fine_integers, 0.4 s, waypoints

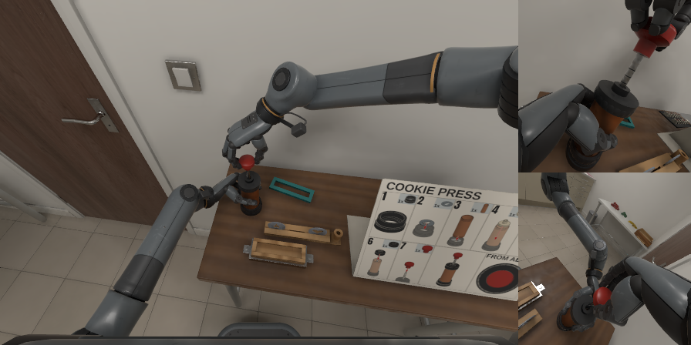R 508 32 242, -1 -1 -100, -15 99 -1, 31, tips 16 20 123, 25 67 124, 6 70 124, -14 42 56. L 513 13 81, -14 -89 -44, -98 18 -4, 36, tips 17 -16 123, 25 -66 124, 6 -72 124, -14 -43 56. Base. Head 0 53. Camera 122 -1 698, 61 0 -79, 0 -100 0
50780,3233,24208,2398,-31191,118,3132,1578,2043,12317,2532,6675,12423,560,6975,12394,-1352,4234,5617,51329,1293,8088,13606,-16673,8931,3612,1683,-1639,12300,2530,-6634,12385,560,-7168,12388,-1361,-4335,5629,0,0,0,6,9187

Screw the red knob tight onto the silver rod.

50950,3354,23788,1980,-31156,42,1670,2179,5540,11118,2433,4928,11871,560,5421,11800,-1339,4239,5609,51406,1169,7999,13608,-16629,8927,2117,1812,-5140,11303,2529,-5376,12066,460,-5258,11608,-1354,-4285,5613,0,1,3,3,9181
